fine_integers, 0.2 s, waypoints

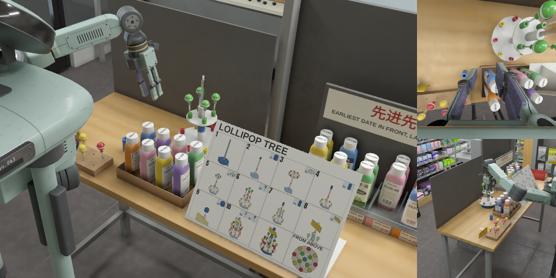R 719 55 226, 11 -20 -97, -7 -98 19, 38. Base. Camera -383 -745 946, 74 39 -55, 49 -87 4
71930,5455,22610,29371,-835,1672,3779,0,0,0

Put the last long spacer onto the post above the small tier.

70464,8073,20610,29217,-3404,3720,3780,-43,30,1
